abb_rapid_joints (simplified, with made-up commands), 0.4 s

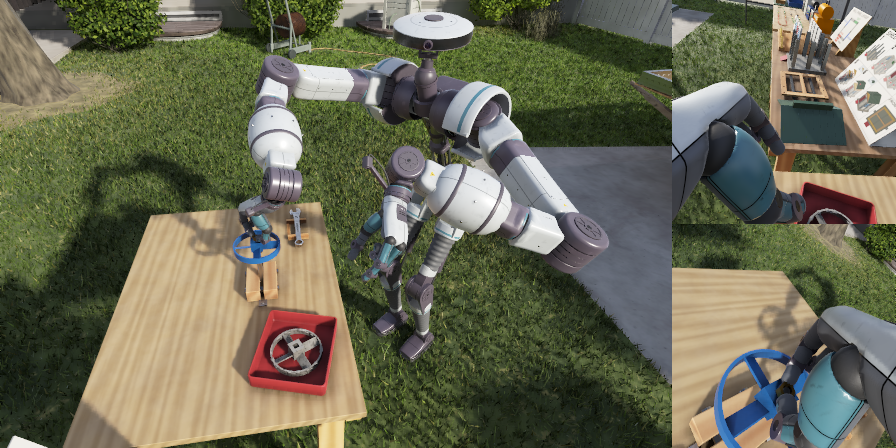R joints 127 8 -115 78 91 -103 149, 779 3 1060, 1 1 -100, 9 -100 -1, 4, tips 23 40 132, 27 73 136, 9 56 79. L joints 77 64 -43 127 34 -102 128, 702 367 1176, 61 -19 -77, -29 -96 1, 34, tips 22 -21 153, 21 -95 154, 9 -54 93. Torso joints 489. Base. Camera 1174 859 1786, -51 -63 -59, -78 62 1
T_ROB_R: MoveAbsJ [127.1,8.1,-115.2,77.6,91.1,-103.0,148.9], v10, fine, tool0;
T_ROB_R: g_MoveTo 4.0;
T_ROB_R: Set_thumb [23.0,40.1,132.5];
T_ROB_R: Set_index [26.8,73.0,135.8];
T_ROB_R: Set_middle [8.9,55.9,79.0];
T_ROB_L: MoveAbsJ [76.7,64.0,-43.3,127.5,33.5,-102.0,127.9], v10, fine, tool0;
T_ROB_L: g_MoveTo 33.5;
T_ROB_L: Set_thumb [21.8,-20.8,152.9];
T_ROB_L: Set_index [21.4,-95.1,154.5];
T_ROB_L: Set_middle [8.8,-54.3,92.8];
Set_torso [489.4];
Set_base [0.0,0.0,0.0];

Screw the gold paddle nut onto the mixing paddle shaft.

T_ROB_R: MoveAbsJ [127.1,8.4,-115.7,78.8,89.8,-101.5,145.5], v20, fine, tool0;
T_ROB_R: g_MoveTo 5.8;
T_ROB_R: Set_thumb [23.0,39.1,132.5];
T_ROB_R: Set_index [26.7,74.1,135.9];
T_ROB_R: Set_middle [9.0,56.0,79.0];
T_ROB_L: MoveAbsJ [76.1,64.1,-43.7,127.3,33.3,-101.6,128.1], v10, fine, tool0;
T_ROB_L: g_MoveTo 34.1;
T_ROB_L: Set_thumb [21.9,-20.8,152.9];
T_ROB_L: Set_index [21.6,-94.7,154.5];
T_ROB_L: Set_middle [8.8,-54.4,92.9];
Set_torso [492.6];
